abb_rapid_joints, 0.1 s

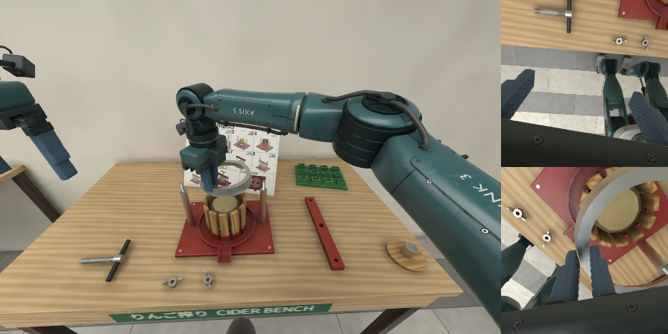R joints 104 -5 -96 61 -74 91 5, 488 83 249, 0 -1 -100, 87 -49 0, 14. L joints 129 66 -94 106 -64 115 37, 363 327 391, -1 -1 -100, -15 -99 1, 110. Torso joints 403. Base. Head -2 34. Camera 118 -3 550, 83 -3 -56, -4 -100 0
T_ROB_R: MoveAbsJ [104.0,-5.3,-96.4,61.2,-74.1,90.7,5.2], vmax, fine, tool0;
T_ROB_R: g_MoveTo 13.8;
T_ROB_L: MoveAbsJ [128.6,66.5,-94.4,106.4,-64.3,114.8,36.8], vmax, fine, tool0;
T_ROB_L: g_MoveTo 110.0;
Set_torso [403.3];
Set_base [0.0,0.0,0.0];
Set_head [-2.4,34.0];

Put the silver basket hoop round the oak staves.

T_ROB_R: MoveAbsJ [99.8,-6.4,-99.0,61.6,-76.9,86.3,6.5], vmax, fine, tool0;
T_ROB_R: g_MoveTo 0.0;
T_ROB_L: MoveAbsJ [128.6,66.5,-94.4,106.5,-64.3,114.8,36.8], vmax, fine, tool0;
Set_base [0.0,-0.1,0.0];
Set_head [-2.5,34.0];
